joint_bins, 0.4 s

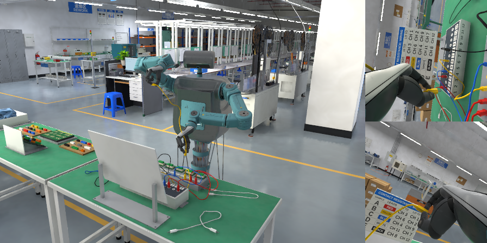R joints 126 15 -89 92 58 -81 96, 558 10 569, 47 21 -86, 88 -21 43, 0, tips 18 35 106, 19 56 108, 7 45 63. L joints 68 44 -81 120 13 -86 42, 519 208 223, 34 49 -81, -91 40 -13, 0, tips 17 -36 124, 18 -57 125, 6 -45 63. Torso joints 381. Base. Camera 1752 1033 832, -79 -54 -28, -57 82 1

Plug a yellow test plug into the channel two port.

128 128 128 128 128 128 128 0 128 128 128 128 128 128 128 128 128 128 128 128 128 128 128 128 1 128 128 128 128 128 128 128 128 128 128 128 128 128
